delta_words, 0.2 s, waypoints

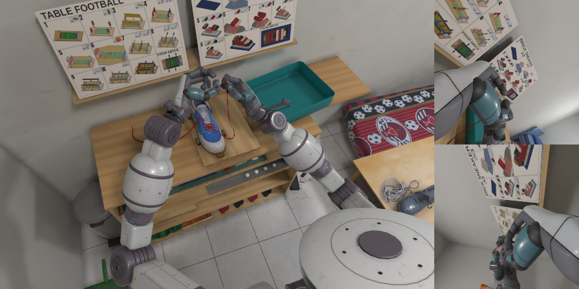R 26 661 670, -66 -67 -33, -45 0 89, 0, tips 24 49 133, 28 64 135, 9 56 79. L 2 625 659, 93 -3 37, 37 -1 -93, 3, tips 24 -42 133, 27 -75 135, 8 -54 93. Base. Camera 1826, 0 84 54, 100 0 0

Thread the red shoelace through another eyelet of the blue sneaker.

Rt501509495i502490494m500500500 L open 1t500500500i500500500m500500500 B500500500
